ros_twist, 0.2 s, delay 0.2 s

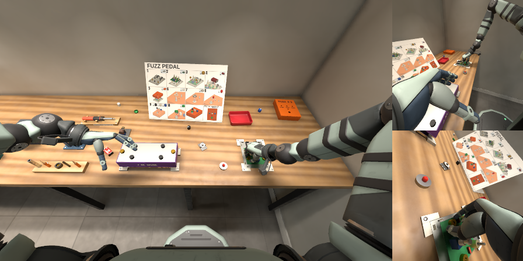R 455 -243 31, 0 0 -100, 87 50 0, 9, tips 13 25 104, 13 56 105, 6 37 62, -8 35 55. L 354 239 225, -56 -51 -66, -67 75 -1, 81, tips 13 10 103, 18 -89 104, 3 -89 105, -11 -90 102. Base. Head 0 52. Camera 130 1 645, 62 0 -78, 0 -100 0

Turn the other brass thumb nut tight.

right_twist: {linear: {x: -0.001, y: -0.002, z: -0.002}, angular: {x: 0.00, y: 0.00, z: 0.00}}
right_gripper: {position: 0.000}
right_thumb: {thumb_x: -0.015, thumb_y: 0.024, thumb_z: 0.001}
right_index: {index_x: 0.011, index_y: -0.019, index_z: 0.001}
right_middle: {middle_x: 0.000, middle_y: 0.000, middle_z: 0.000}
right_ring: {ring_x: 0.000, ring_y: 0.000, ring_z: 0.000}
left_twist: {linear: {x: 0.000, y: 0.000, z: 0.000}, angular: {x: 0.00, y: 0.00, z: 0.00}}
left_gripper: {position: 0.081}
left_thumb: {thumb_x: 0.000, thumb_y: 0.000, thumb_z: 0.000}
left_index: {index_x: 0.000, index_y: 0.000, index_z: 0.000}
left_middle: {middle_x: 0.000, middle_y: 0.000, middle_z: 0.000}
left_ring: {ring_x: 0.000, ring_y: 0.000, ring_z: 0.000}
cmd_vel: {linear: {x: 0.000, y: 0.000}, angular: {z: 0.00}}
head: {pan: 0.00, tilt: 0.00}
